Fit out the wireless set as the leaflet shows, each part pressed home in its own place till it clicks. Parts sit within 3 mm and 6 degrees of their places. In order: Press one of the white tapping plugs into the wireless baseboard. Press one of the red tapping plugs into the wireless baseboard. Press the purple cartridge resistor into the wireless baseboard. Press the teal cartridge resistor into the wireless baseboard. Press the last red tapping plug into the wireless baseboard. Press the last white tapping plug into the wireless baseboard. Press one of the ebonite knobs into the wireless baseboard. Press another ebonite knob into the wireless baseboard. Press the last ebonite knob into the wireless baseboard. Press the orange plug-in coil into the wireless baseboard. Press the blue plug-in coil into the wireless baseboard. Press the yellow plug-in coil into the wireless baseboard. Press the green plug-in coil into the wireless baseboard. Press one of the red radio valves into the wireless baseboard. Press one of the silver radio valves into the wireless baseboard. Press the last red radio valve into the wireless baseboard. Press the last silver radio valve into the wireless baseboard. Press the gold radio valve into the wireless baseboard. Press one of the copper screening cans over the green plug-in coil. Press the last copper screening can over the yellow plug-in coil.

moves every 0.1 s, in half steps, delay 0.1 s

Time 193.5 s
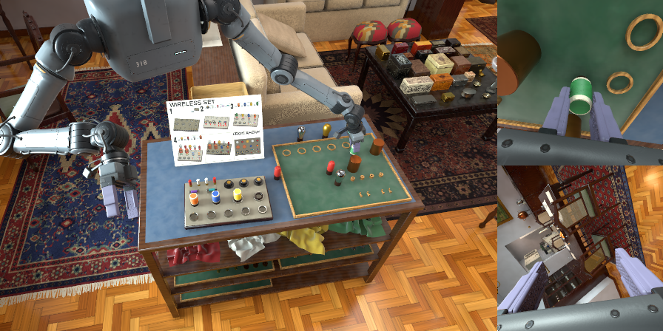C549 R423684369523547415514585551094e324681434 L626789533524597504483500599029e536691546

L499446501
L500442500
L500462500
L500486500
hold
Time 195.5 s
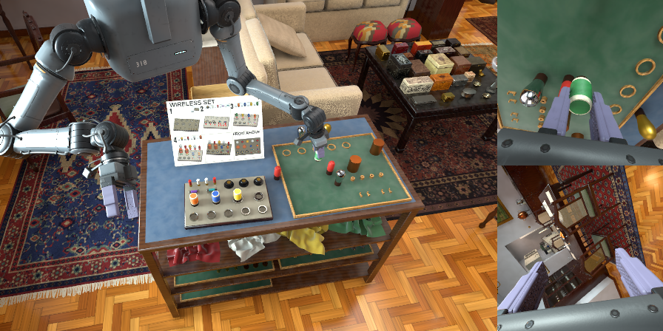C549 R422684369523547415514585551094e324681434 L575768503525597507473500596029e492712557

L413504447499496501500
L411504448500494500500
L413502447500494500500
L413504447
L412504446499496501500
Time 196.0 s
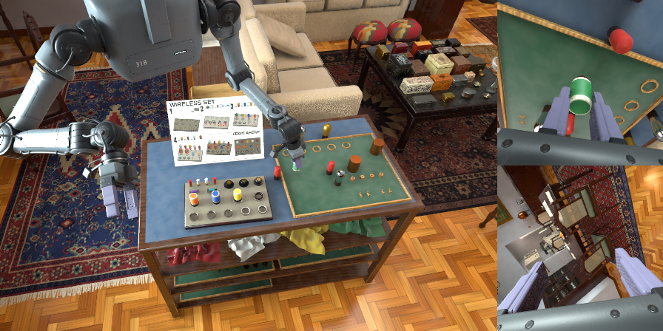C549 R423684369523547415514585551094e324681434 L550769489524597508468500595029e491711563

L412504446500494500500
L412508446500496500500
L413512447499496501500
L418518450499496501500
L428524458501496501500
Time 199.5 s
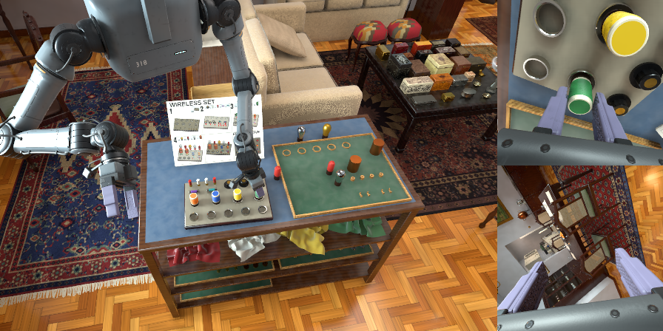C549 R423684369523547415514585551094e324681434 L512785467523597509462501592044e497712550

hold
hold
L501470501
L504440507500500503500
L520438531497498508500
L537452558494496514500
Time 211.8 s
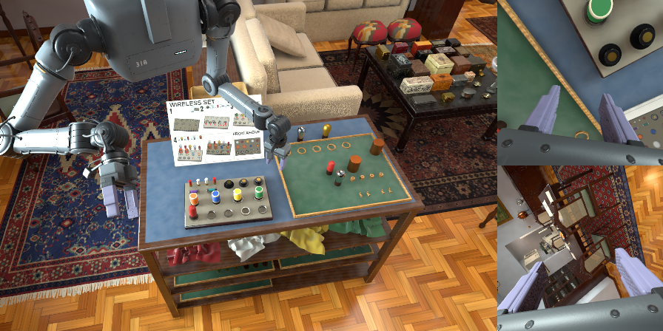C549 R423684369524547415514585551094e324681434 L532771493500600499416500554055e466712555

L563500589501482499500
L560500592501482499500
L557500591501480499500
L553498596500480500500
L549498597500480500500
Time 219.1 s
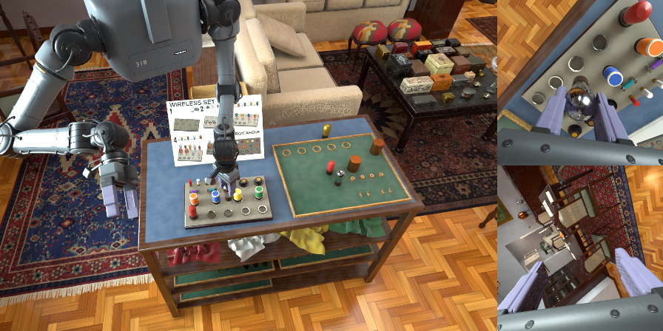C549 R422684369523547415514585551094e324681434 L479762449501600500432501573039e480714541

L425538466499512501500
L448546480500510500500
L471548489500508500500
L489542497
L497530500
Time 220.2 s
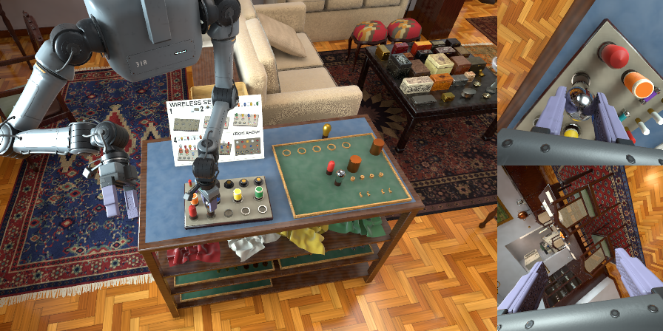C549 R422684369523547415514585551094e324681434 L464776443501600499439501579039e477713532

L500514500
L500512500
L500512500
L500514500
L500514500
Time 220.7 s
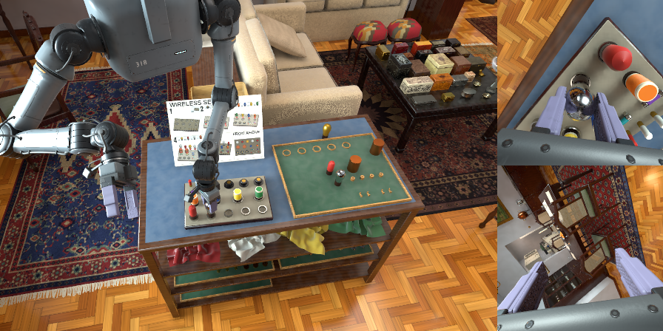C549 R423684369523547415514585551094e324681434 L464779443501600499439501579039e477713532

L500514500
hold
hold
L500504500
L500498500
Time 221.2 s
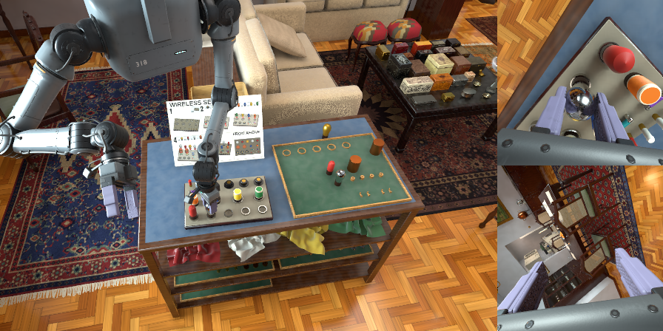C549 R423684369523547415514585551094e324681434 L463781443501600499439501579039e476713532

hold
hold
L500496500
hold
L500498500500500500515
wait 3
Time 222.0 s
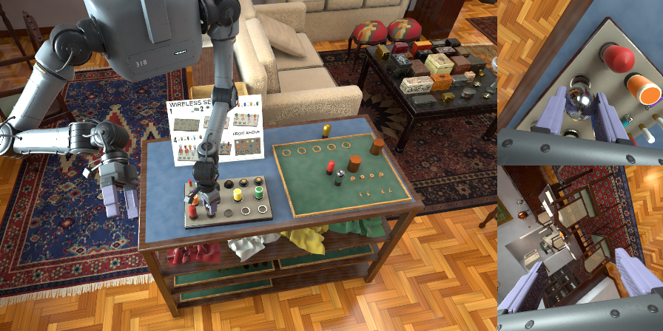C549 R422684369523547415514585551094e324681434 L463781443501600499439501579039e477713532

hold
hold
hold
hold
L500468500
L507442502
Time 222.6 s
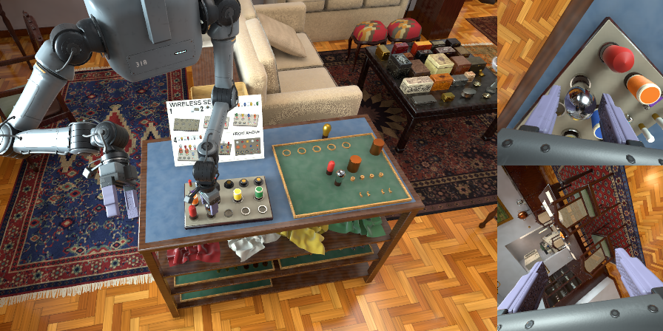C549 R422684369523547415514585551094e324681434 L463778443501600499439501579054e477713532

L538446517500502500500
L571466535500504500500
L590484545500504500500
L593494545501504501500
L594500546503504500500
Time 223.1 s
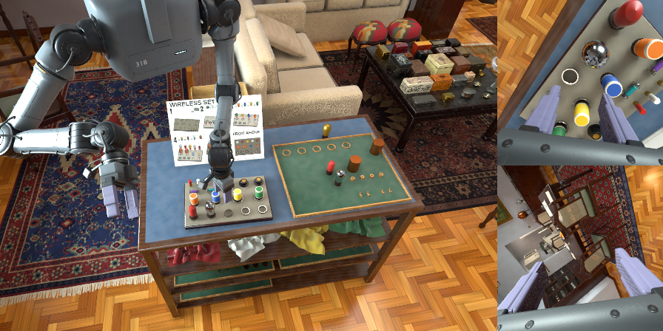C549 R423684369524547415514585551094e324681434 L479769450500600499441501581054e479714540

L594502546501506499500
L596504545
L595504543500504500500
L593504545500504500500
L593502545500504500500
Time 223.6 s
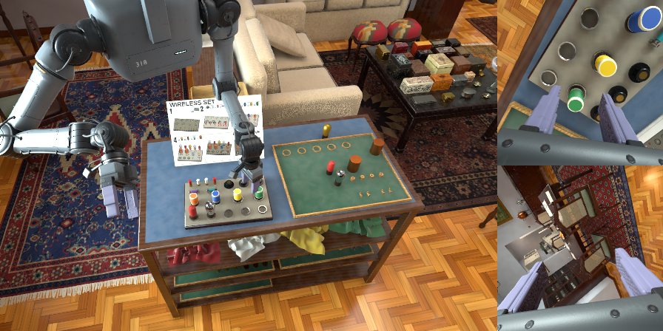C549 R423684369524547415514585551094e324681434 L506770462500600499445500583054e476714548

L594502546501504499500
L594504546501506499500
L596504545
L596502545500504500500
L595502543499504499500
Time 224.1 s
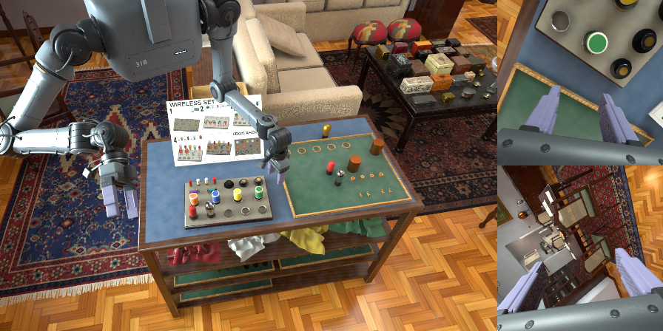C549 R422684369523547415514585551094e324681434 L532771474500600500448500586054e475714546

L593502545500504497500
L594504546501506499500
L597502546
L596502545501504499500
L594504546501504499500
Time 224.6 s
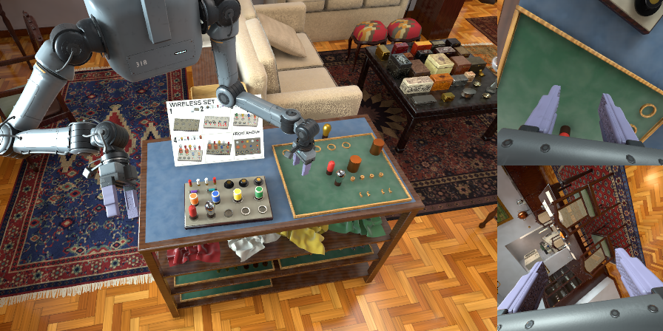C549 R423684369523547415514585551094e324681434 L558771487500600499452500588054e483714539

L594504546500504500500
L593504545500504500500
L588506542501504499500
L582508539501504499500e572482501
L568510532500504500500e565480505
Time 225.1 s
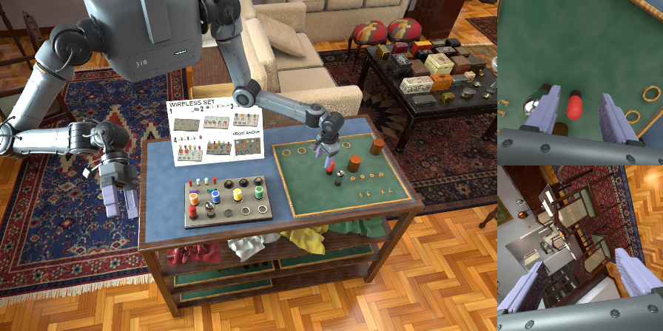C549 R422684369524547415514585551094e324681434 L583773498500600500456500590054e500711535

L551512526
L528518515
L510520505
L501514501
hold
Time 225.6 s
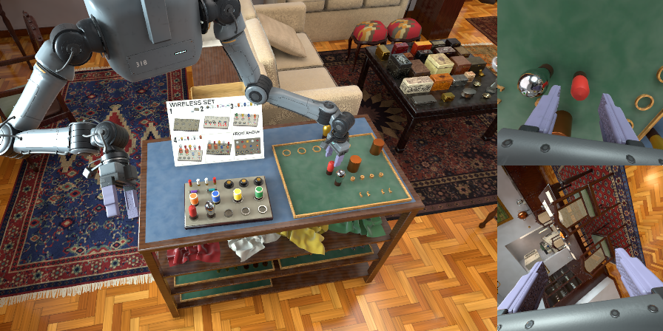C549 R422684369523547415514585551094e324681434 L593777503499600500457500590054e511707535

L500500500
hold
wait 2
L500516500500502500494
L500530497
L499532499
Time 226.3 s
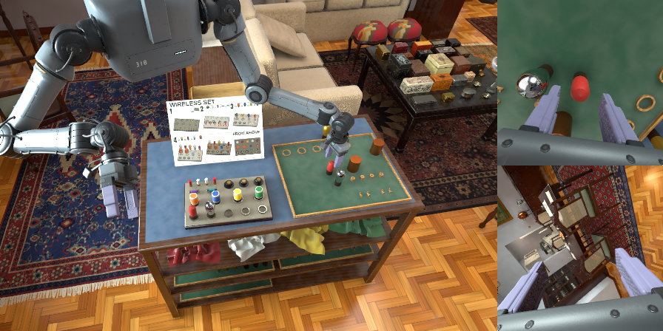C549 R423684369523547415514585551094e324681434 L593779503500600500458500591054e512707536

L499528499500500497494
L500524500500500497495
L499520501500500500500
hold
hold
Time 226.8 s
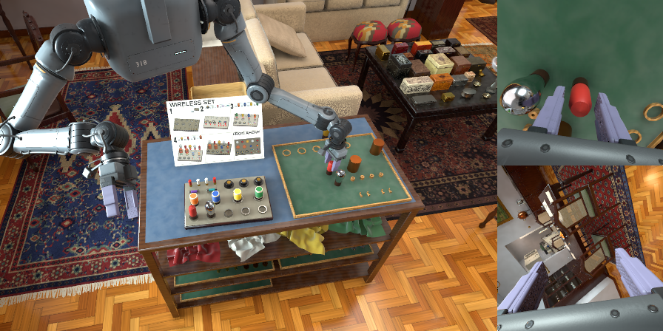C549 R422684369523547415514585551094e324681434 L593786503500600500458500591043e513706536

L500500500
hold
L500500500500500500494
hold
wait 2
L500500500500500500494
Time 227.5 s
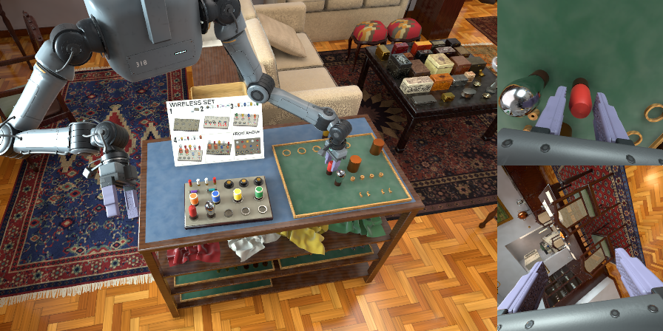C549 R422684369523547415514585551094e324681434 L593786503500600500458500591037e513706536

hold
L500500500500500500494
hold
L500500500500500500494
hold
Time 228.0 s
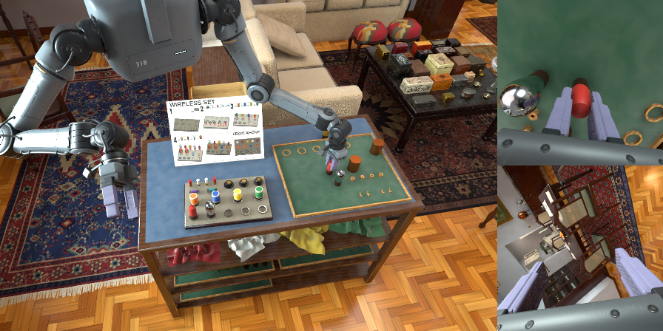C549 R422684369523547415514585551094e324681434 L593786503500600500458500591023e513706536

hold
hold
L500482500500500500494
L500460500
L500444500
L500442500
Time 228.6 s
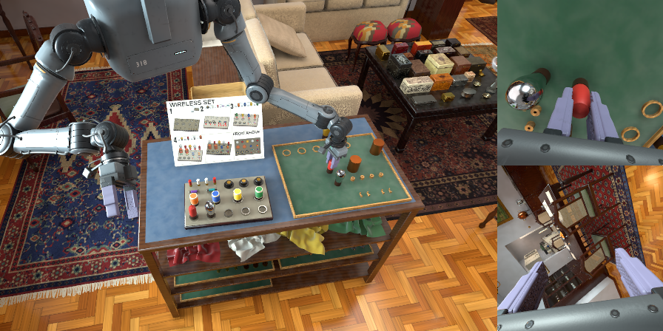C549 R422684369523547415514585551094e324681434 L593782503501600500458500591023e512707536

L501462499
L501486499
hold
hold
L476488486
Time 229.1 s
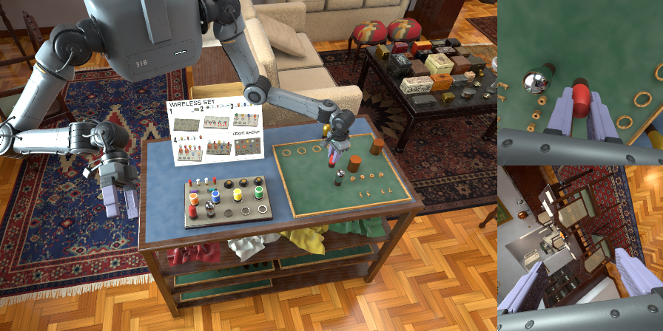C549 R422684369523547415514585551094e324681434 L593774503500600500458500591023e510707535

L452476471
L428478458500502500500
L417484451
L413486447
L412490446
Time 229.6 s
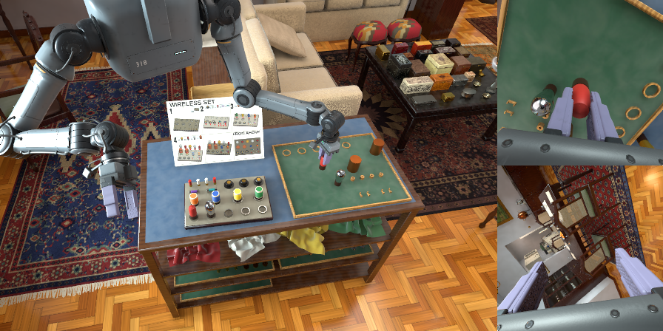C549 R423684369523547415514585551094e324681434 L579769494501600500459500591023e498711534

L412492446499502501500
L410492447
L410492447
L412492446
L412492446500502500500
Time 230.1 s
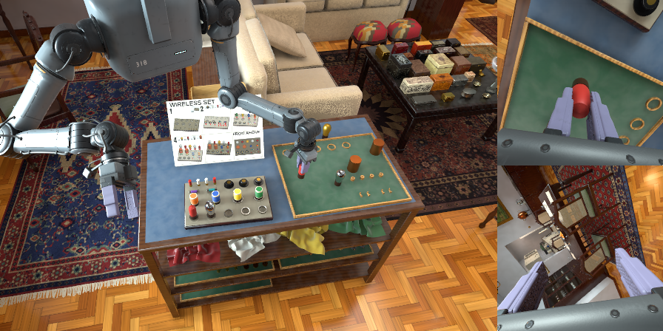C549 R422684369523547415514585551094e324681434 L554767480501600500459501591023e484714537

L410492447e474502505
L410492447e477500502
L412492446e483500502
L412492446499502501500e490500501
L412496446
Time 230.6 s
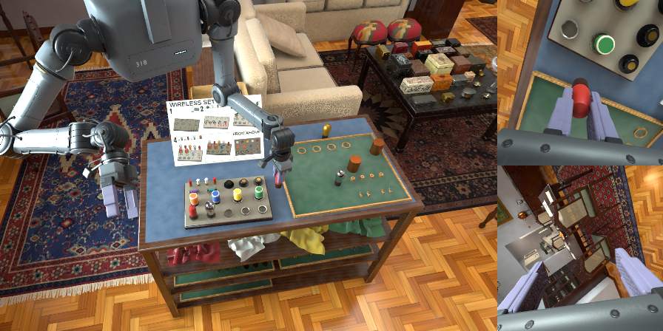C549 R422684369523547415514585551094e324681434 L526764464501600500460501592023e477714540

L410502447
L413510447
L423524452
L435538459499502501500
L456548473
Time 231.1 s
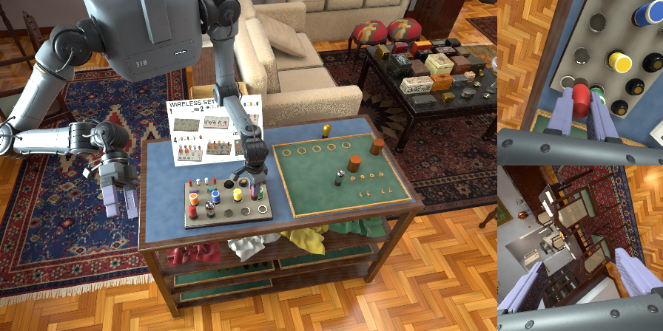C549 R422684369523547415514585551094e324681434 L505766451501600499461501592023e479714538

L474550486
L490540495
L499526499
L500514500
L500504500
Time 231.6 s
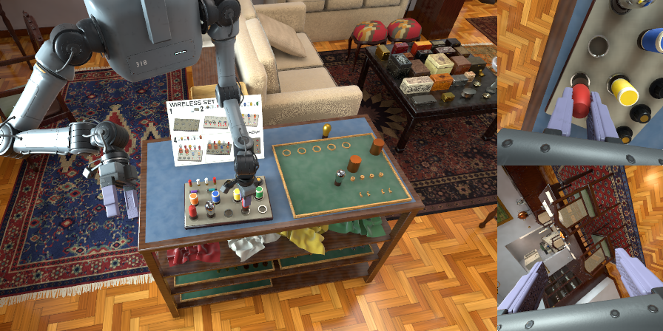C549 R422684369523547415514585551094e324681434 L498778447500600499462501592023e480714536

hold
hold
hold
L499506499
L499512499
L500514500
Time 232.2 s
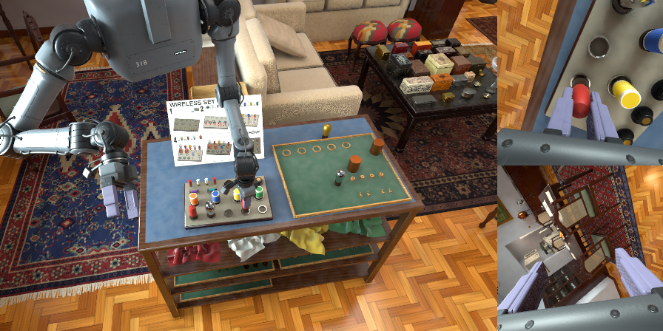C549 R422684369523547415514585551094e324681434 L498780447500600499462501592023e480714536

L501514501
L500512500
L501512499
L500514500
L500516500
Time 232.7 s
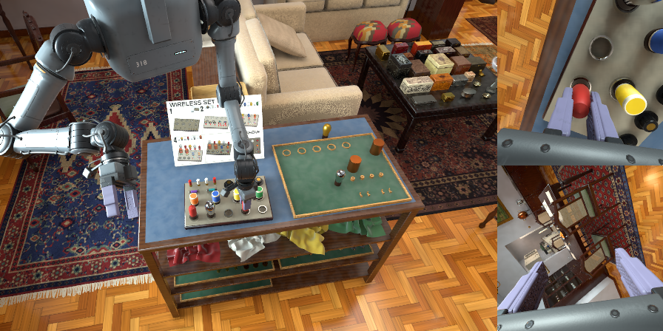C549 R422684369523547415514585551094e324681434 L498783447500600499462501592023e481714535

hold
hold
L500506500
L500498500
hold
L501498499
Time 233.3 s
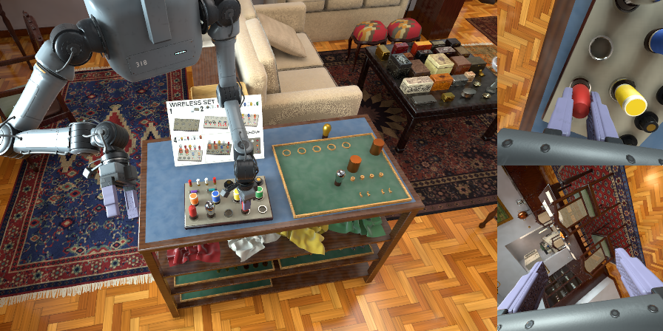C549 R422684369523547415514585551094e324681434 L498783447500600499462501592023e481714536

hold
hold
L501498499500500500519
hold
hold
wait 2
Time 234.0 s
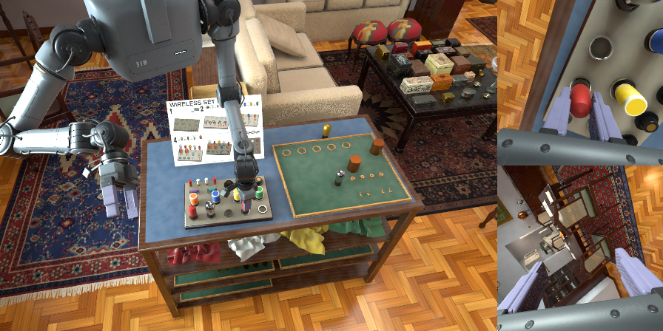C549 R422684369523547415514585551094e324681434 L498783447500600499462501592036e481714535

hold
hold
hold
L501470501500500500513
L510444505
L543450517
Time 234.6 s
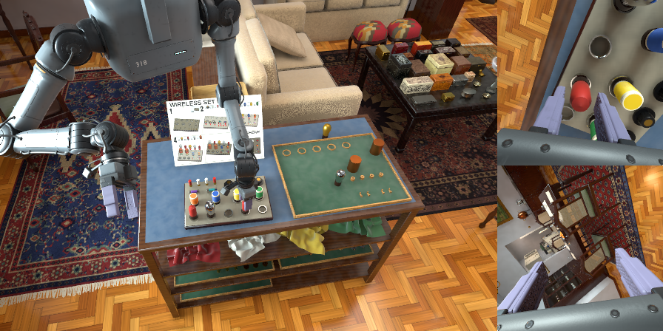C549 R422684369523547415514585551094e324681434 L499778447500600499462501592042e481714536

L577470533
L595482541
L596490539500498500500
L596494539
L598494538501498499500
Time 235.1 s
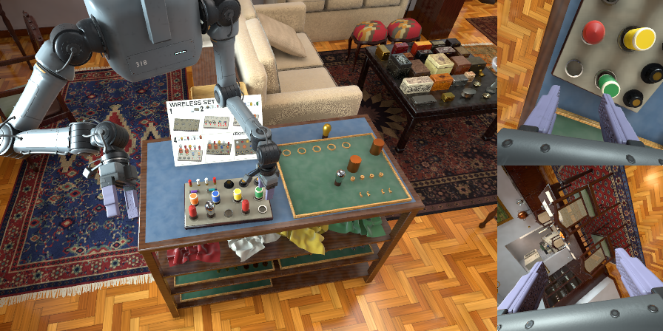C549 R422684369524547415514585551094e324681434 L521772456500600499461501592055e480714537

L598496538
L599496539
L597496541
L597496541501498499500
L596496539
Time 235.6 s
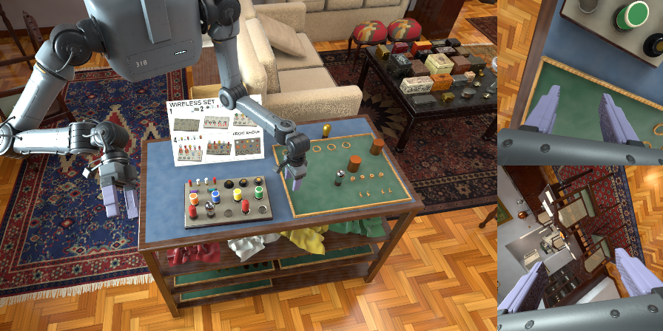C549 R422684369523547415514585551094e324681434 L550770468500600499460501592055e488713533

L596496539
L596496539500498500500
L596496539
L599496539
L598498538e577474495
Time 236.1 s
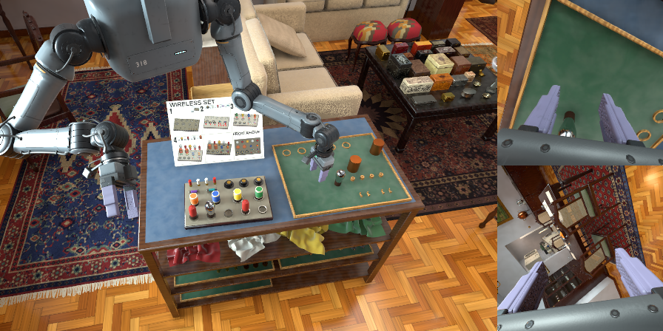C549 R422684369523547415514585551094e324681434 L574770477500600499459500591055e499710529

L592500538501498499500
L584502534
L568506530
L553510522
L531516513
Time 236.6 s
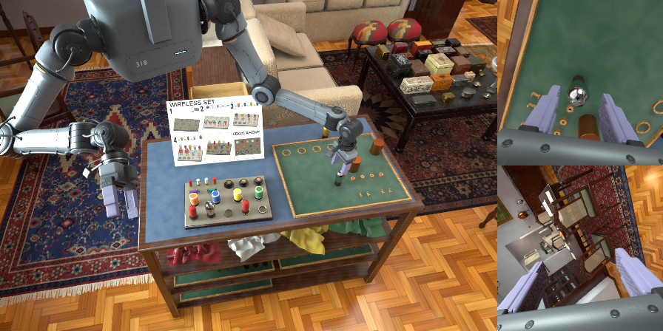C549 R423684369523547415514585551094e324681434 L597770486500600500458500591055e518702528

L513520505
L501514501
hold
hold
L499518499
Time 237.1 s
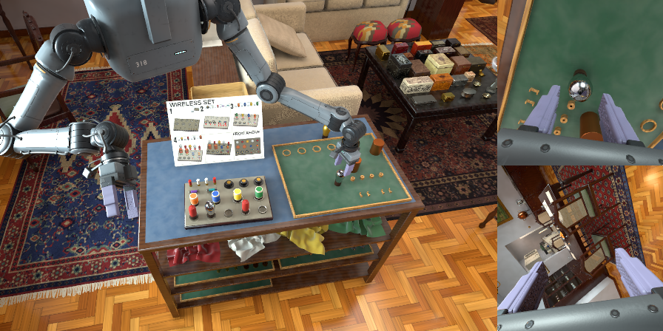C549 R422684369523547415514585551094e324681434 L600773487500600500458500591055e523700528

L499536499
L500538500
L501532501
L500526500
L500520500
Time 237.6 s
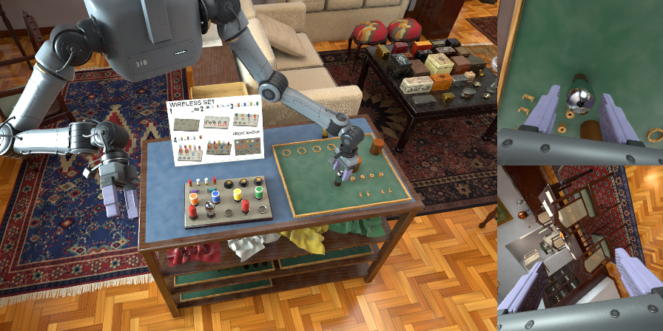C549 R423684369523547415514585551094e324681434 L600782487500600500458500591055e525698528

L500512500
hold
hold
hold
L500500500500500500494
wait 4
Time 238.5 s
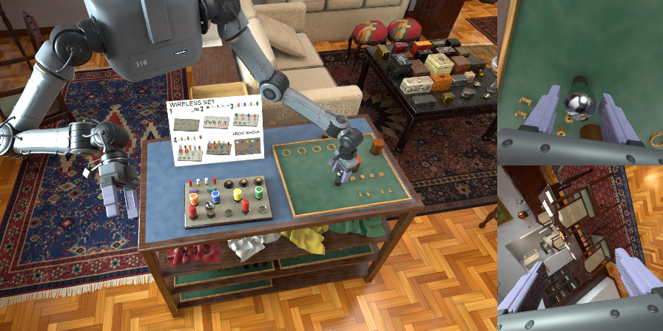C549 R422684369523547415514585551094e324681434 L600784487500600500458500591054e526697527

L500500500500500500494
hold
L500500500500500500494
hold
L500500500500500500494
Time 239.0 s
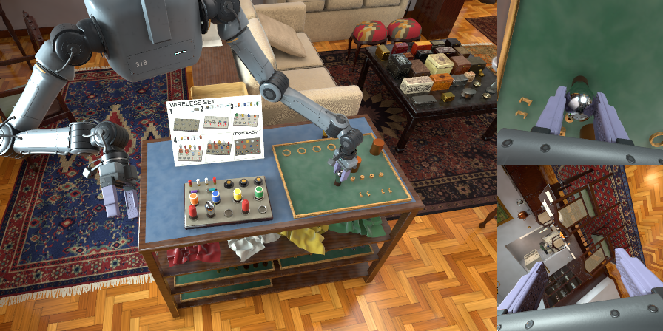C549 R423684369523547415514585551094e324681434 L600784487500600500458500591039e526697527

hold
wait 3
L500480500
L500460500
L500446500
L499442499
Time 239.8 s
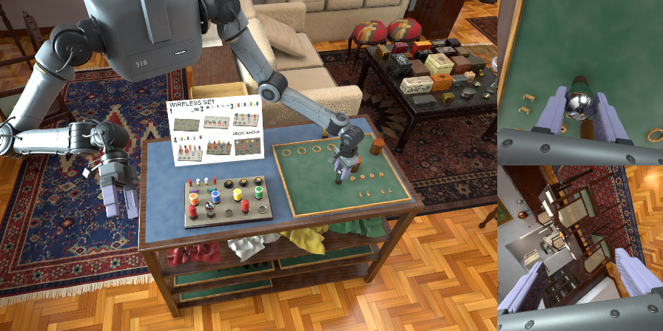C549 R422684369523547415514585551094e324681434 L600780487500600500458500591038e524699528

L500460500
hold
hold
hold
L475490488
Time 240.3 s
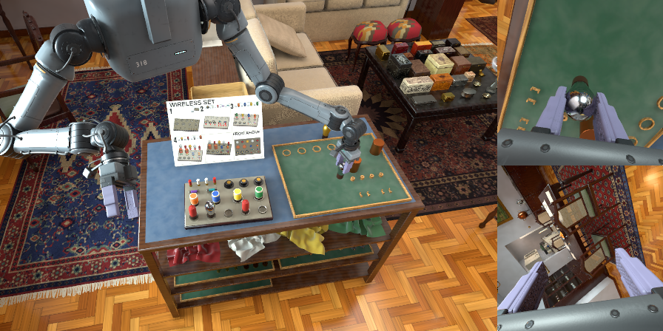C549 R422684369523547415514585551094e324681434 L600772487500600500458500591038e522700528

L447482475
L424488464
L412494461500502500500
L405498457
L404502455
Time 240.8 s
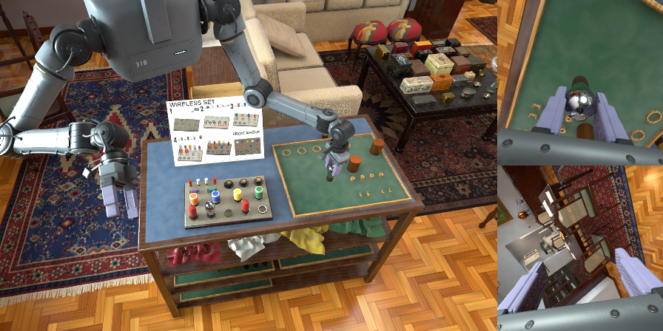C549 R423684369523547415514585551094e324681434 L585768480501600500459500591038e509707528

L405504457
L405504457500502500500
L405504457
L405504457
L407504455499502501500
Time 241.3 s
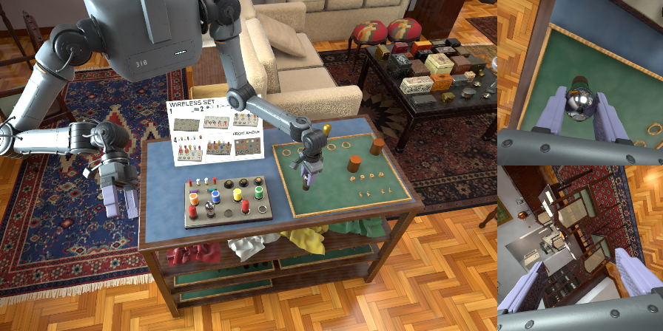C549 R422684369523547415514585551094e324681434 L555769467501600500460500591038e490712531

L407504455
L405504457501502501500
L407506458
L412508458500502500500
L419508463
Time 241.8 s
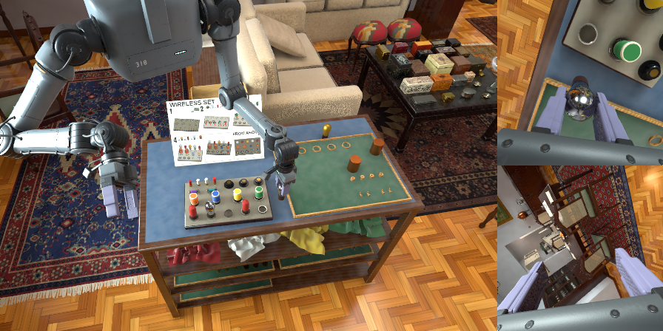C549 R422684369523547415514585551094e324681434 L532771457501600501461500592038e484713534

L433510469
L449514477
L471518486
L489520494
L499514499
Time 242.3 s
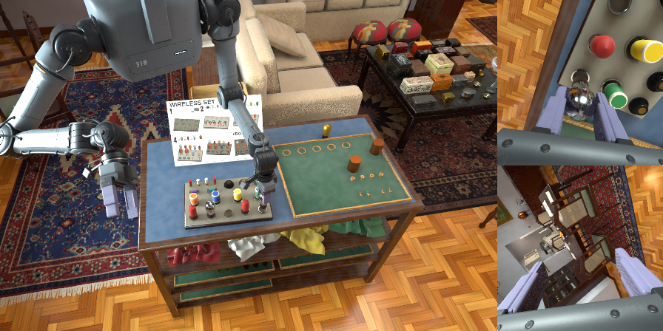C549 R422684369523547415514585551094e324681434 L516774449501600500462500592038e483713534

hold
hold
hold
L501506501500502500500
L501512501
L500514500
